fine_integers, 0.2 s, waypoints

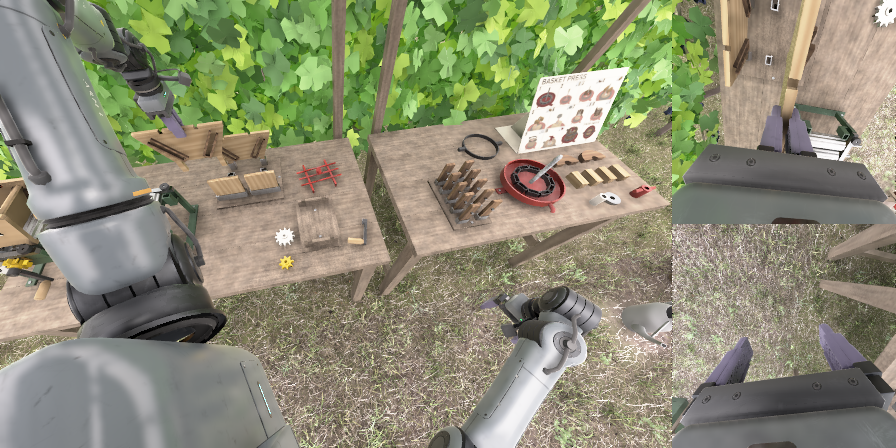R 628 -132 62, 0 0 -100, 0 100 0, 94. L 113 793 299, 1 0 -100, -36 -93 -1, 12. Base. Head 57 60. Camera 196 56 744, 27 42 -87, 84 -54 0
62762,-13249,6238,-1,-31416,-12,9400,11333,79289,29905,-30842,5668,-97,1157,0,0,0,9994,10512

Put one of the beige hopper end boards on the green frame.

62737,-13242,6315,-1,-31417,-1,9400,1529,78194,32900,-30888,5803,15,36,-2,4,4,9859,10493
